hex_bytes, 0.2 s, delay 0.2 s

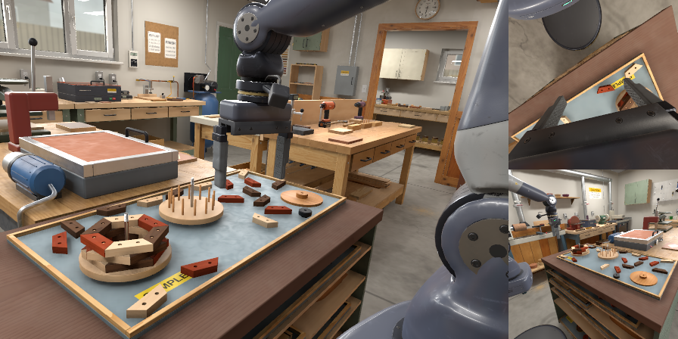R 8 161 546, 0 100 0, -81 0 -59, 110. Base. Camera 1286, 2 27 96, 100 -7 0

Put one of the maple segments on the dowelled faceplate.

8008008008008008000009226B38E1
